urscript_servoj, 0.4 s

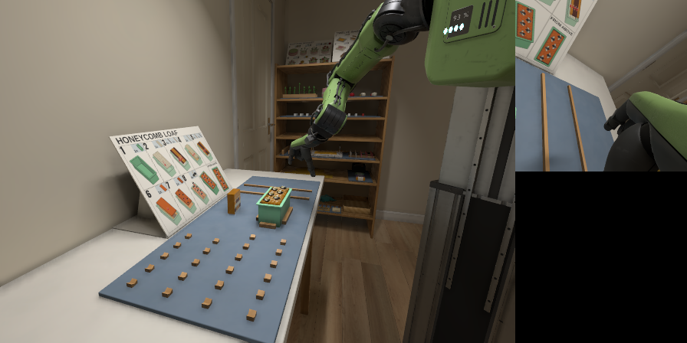R joints -57 64 139 -108 122, 142 -443 134, -20 -24 -95, 21 -96 20, 70, tips 16 -11 123, 15 103 125, 6 44 74, -10 40 66. Torso joints 813. Base. Camera 604 262 330, -38 -89 -25, -92 39 -1
servoj([-0.9991, 1.1162, 2.4307, -1.8832, 2.1331])
rq_move(70)
set_thumb([0.016, -0.011, 0.123])
set_index([0.015, 0.103, 0.125])
set_middle([0.006, 0.044, 0.074])
set_ring([-0.010, 0.040, 0.066])
set_torso([0.813])
set_base([0.000, 0.000, 0.0000])

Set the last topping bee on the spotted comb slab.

servoj([-0.9983, 1.1059, 2.4270, -1.9178, 2.1163])
rq_move(64)
set_thumb([0.015, -0.012, 0.123])
set_index([0.015, 0.106, 0.124])
set_base([0.000, 0.000, 0.0003])
